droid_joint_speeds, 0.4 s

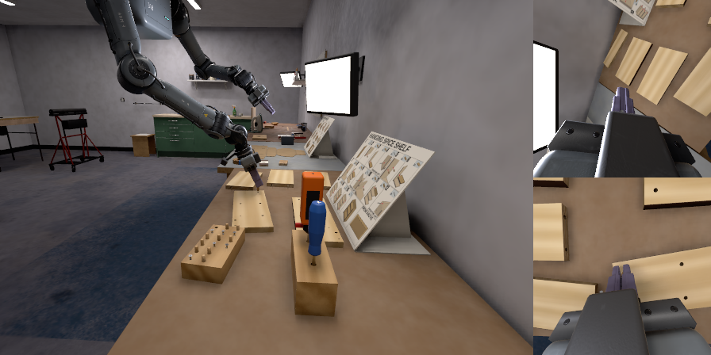R joints 10 9 -39 60 -1 -41 33, 477 -110 917, 42 7 -91, 15 -99 -1, 6. L joints 13 49 -45 112 -16 -43 -4, 512 197 1182, 68 -22 -70, -73 -19 -66, 0. Torso joints 781. Base. Camera 549 -1087 1227, -4 96 -28, 100 5 2

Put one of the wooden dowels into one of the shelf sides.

[0.04, -0.04, -0.01, -0.14, 0.01, 0.08, -0.01, 1.00, 0.00, 0.00, 0.00, 0.00, 0.00, 0.00, 0.00, 0.99, 0.000, 0.000, 0.000, 0.000]
